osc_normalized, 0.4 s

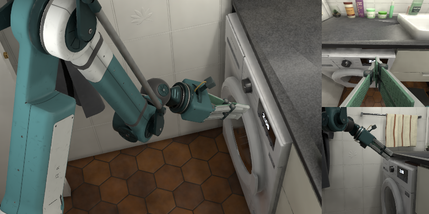R 796 -126 910, 58 -57 -59, -71 -71 -1, 0. Camera -56 -512 2229, 46 37 -81, 54 -84 -8

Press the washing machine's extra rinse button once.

[0.013, -0.027, -0.004, -0.022, -0.012, 0.006, 1.00]
